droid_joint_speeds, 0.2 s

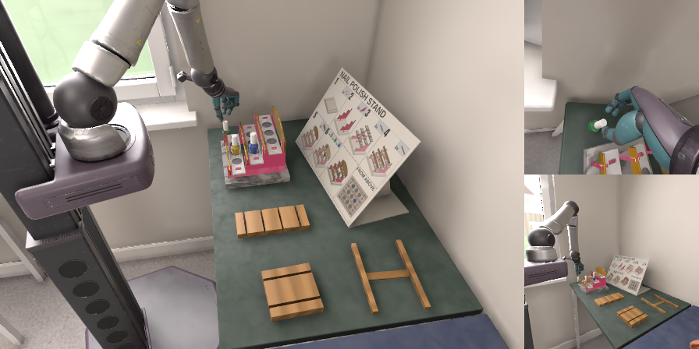R joints -31 52 10 110 5 -18 -15, 426 341 861, 0 1 -100, 71 71 0, 28, tips 15 25 125, 24 67 126, 6 69 126, -10 40 66, -22 39 60. Torso joints 768. Base. Camera 156 -725 1544, 27 70 -67, 93 -38 -3

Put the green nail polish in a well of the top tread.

[-0.01, 0.20, -0.02, -0.05, -0.03, -0.18, -0.01, 0.71, 0.000, 0.000, 0.000, 0.000, 0.000, 0.000, 0.000, 0.000, 0.000, 0.000, 0.000, 0.000, 0.000, 0.000, 0.000, 0.000, 0.000, 0.000, 0.00]
